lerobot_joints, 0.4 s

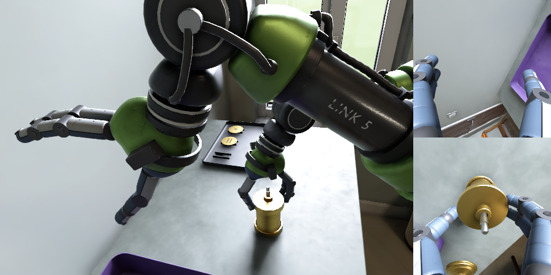R joints -27 11 75 7 -50 169, 525 20 99, -5 -3 -100, -81 -58 6, 68, tips 0 -43 144, 12 43 146, -12 42 146. L joints 11 17 109 0 -103 0, 682 343 406, 87 18 -46, -45 -9 -89, 126, tips 0 75 145, 12 -74 147, -12 -74 147. Torso joints 805. Base. Camera 428 525 598, 37 -78 -51, -93 -36 -12
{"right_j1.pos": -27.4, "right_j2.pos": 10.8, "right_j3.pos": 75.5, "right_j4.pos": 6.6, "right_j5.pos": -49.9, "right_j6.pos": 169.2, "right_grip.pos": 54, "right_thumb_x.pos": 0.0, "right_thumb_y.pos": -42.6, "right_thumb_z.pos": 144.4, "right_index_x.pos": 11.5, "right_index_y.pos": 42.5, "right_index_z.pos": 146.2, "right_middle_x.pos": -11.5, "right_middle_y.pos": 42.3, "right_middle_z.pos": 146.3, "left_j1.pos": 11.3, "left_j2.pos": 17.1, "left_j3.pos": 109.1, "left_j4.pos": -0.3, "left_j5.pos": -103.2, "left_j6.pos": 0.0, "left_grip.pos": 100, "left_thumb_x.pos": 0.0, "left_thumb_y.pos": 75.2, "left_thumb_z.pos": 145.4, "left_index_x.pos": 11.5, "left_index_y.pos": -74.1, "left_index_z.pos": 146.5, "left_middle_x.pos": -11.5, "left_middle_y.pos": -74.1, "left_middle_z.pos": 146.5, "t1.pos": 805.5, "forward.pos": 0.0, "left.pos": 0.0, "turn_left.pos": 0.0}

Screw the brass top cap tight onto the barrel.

{"right_j1.pos": -26.9, "right_j2.pos": 10.9, "right_j3.pos": 75.7, "right_j4.pos": 9.5, "right_j5.pos": -50.9, "right_j6.pos": 164.5, "right_grip.pos": 59, "right_thumb_x.pos": 0.0, "right_thumb_y.pos": -46.7, "right_thumb_z.pos": 144.4, "right_index_x.pos": 11.5, "right_index_y.pos": 46.3, "right_index_z.pos": 146.2, "right_middle_x.pos": -11.5, "right_middle_y.pos": 46.1, "right_middle_z.pos": 146.3, "left_j1.pos": 11.3, "left_j2.pos": 17.1, "left_j3.pos": 109.2, "left_j4.pos": -0.3, "left_j5.pos": -103.2, "left_j6.pos": 0.0, "left_grip.pos": 100, "left_thumb_x.pos": 0.0, "left_thumb_y.pos": 75.2, "left_thumb_z.pos": 145.4, "left_index_x.pos": 11.5, "left_index_y.pos": -74.1, "left_index_z.pos": 146.5, "left_middle_x.pos": -11.5, "left_middle_y.pos": -74.1, "left_middle_z.pos": 146.5, "t1.pos": 805.4, "forward.pos": -0.1, "left.pos": 0.0, "turn_left.pos": 0.0}
